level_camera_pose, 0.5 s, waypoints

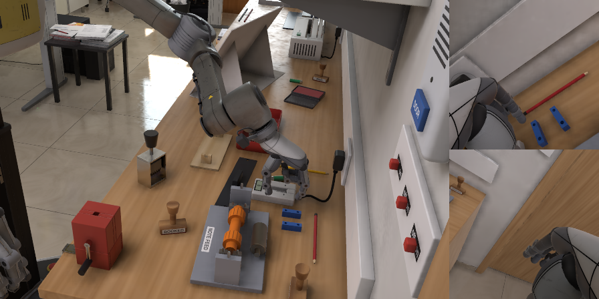R -292 459 456, 0 100 0, 90 0 -44, 104, tips 9 -10 133, 25 112 135, 7 113 135, -11 113 131. L 174 626 873, -1 100 0, -99 -1 14, 33, tips 13 -17 134, 16 -85 136, 7 -47 80, -11 -44 71. Base. Camera 690, 3 51 86, 100 -6 0
R427615364500600500590500456104t500500500i500500500m500500500r500500500 L544657468499600500401499514033t500500500i500500500m500500500r500500500 B500500500

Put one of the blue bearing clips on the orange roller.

L545658469500600500401500514033
